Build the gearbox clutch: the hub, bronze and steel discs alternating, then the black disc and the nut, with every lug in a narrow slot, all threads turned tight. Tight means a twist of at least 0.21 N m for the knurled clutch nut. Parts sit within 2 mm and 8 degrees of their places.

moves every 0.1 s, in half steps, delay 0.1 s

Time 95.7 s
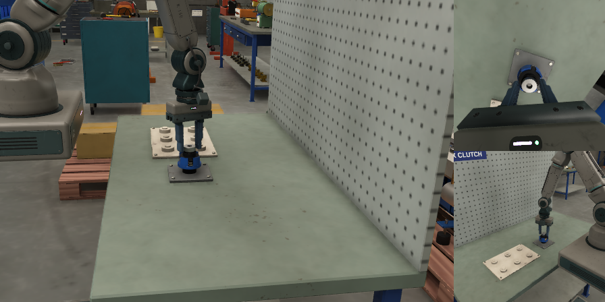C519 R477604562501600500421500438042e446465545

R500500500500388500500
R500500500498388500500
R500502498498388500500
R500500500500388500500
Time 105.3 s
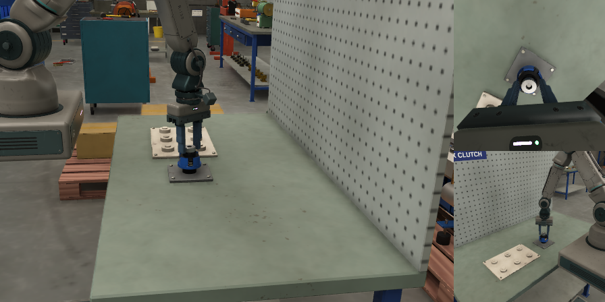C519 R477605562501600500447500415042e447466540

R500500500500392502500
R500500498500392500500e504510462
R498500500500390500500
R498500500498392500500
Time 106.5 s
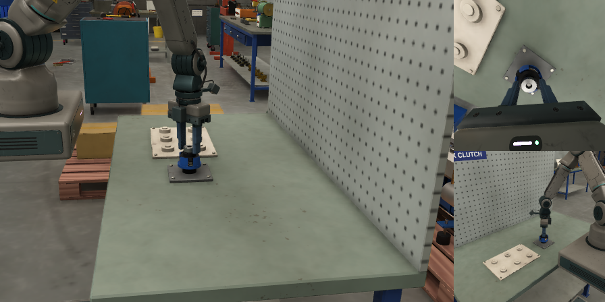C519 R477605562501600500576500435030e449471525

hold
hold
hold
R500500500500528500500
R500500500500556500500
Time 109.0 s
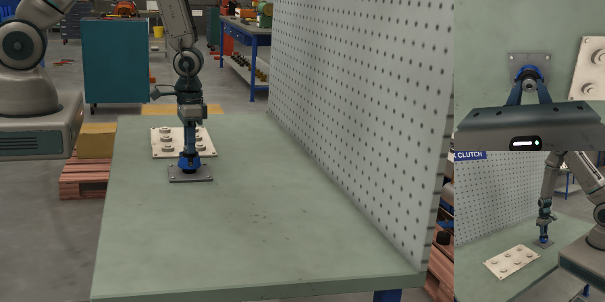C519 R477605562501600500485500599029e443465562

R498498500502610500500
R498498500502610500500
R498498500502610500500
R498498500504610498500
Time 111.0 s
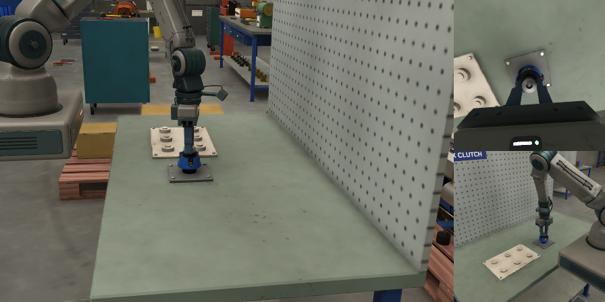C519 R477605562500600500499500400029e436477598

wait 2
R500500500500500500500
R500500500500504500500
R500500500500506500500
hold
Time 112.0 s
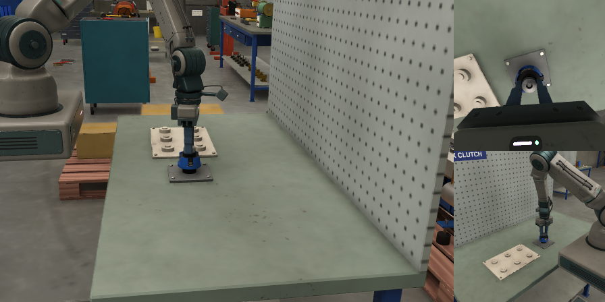C519 R477605562500600500498500400039e436477598

hold
hold
hold
R500496500
R500486500
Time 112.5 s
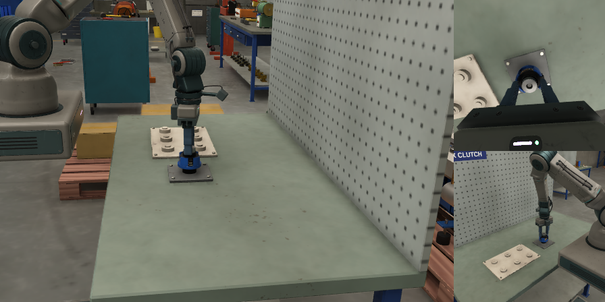C519 R477605562500600500497500400045e436478598

R498470500500500500526
R496446498
R494428498500500500519
R482422497e442454497
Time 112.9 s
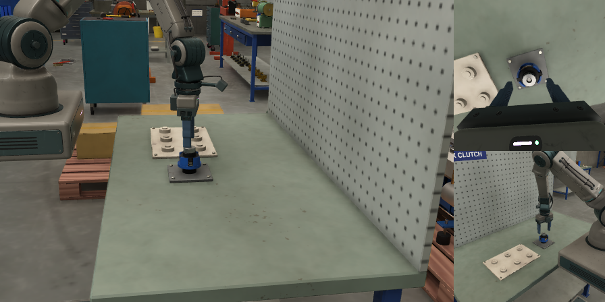C519 R476597562500600500497500400080e432473598

R470428496e438454495
R464442494
R464458494
R472474494
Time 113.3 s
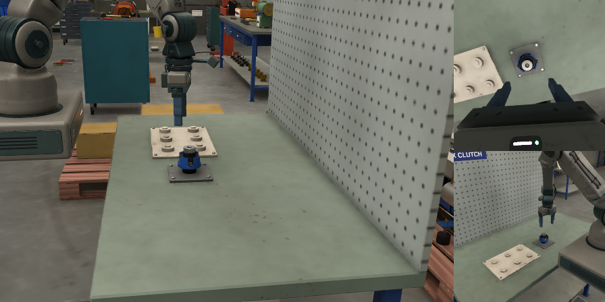C519 R470583561501600500497500400080e419464596

R480484497
R492492498
hold
R500500500
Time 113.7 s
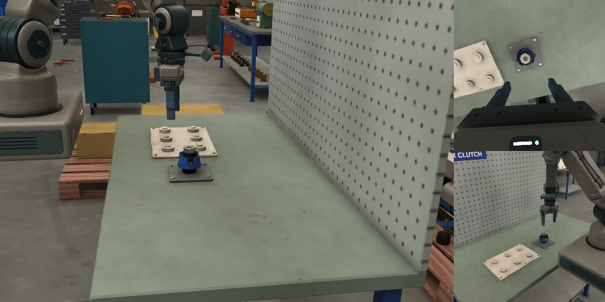C519 R467580560500600500497500400080e414460594

hold
hold
hold
hold
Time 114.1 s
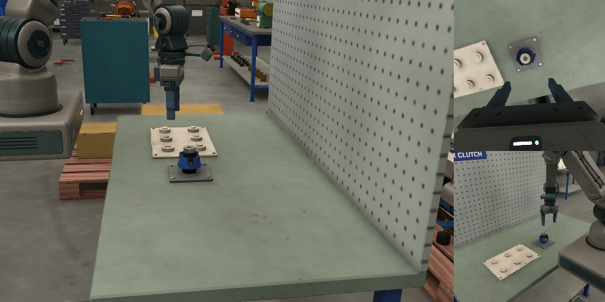C519 R467580560500600500497500400080e414460595

hold
hold
hold
hold
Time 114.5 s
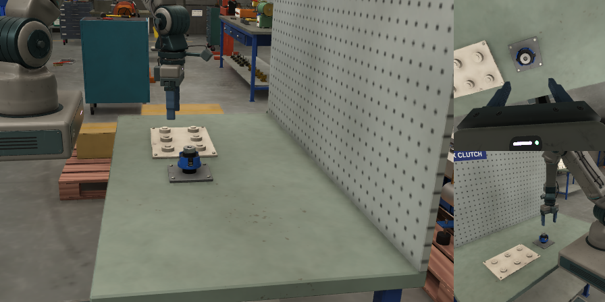C519 R467580560500600500497500400080e414460595

done
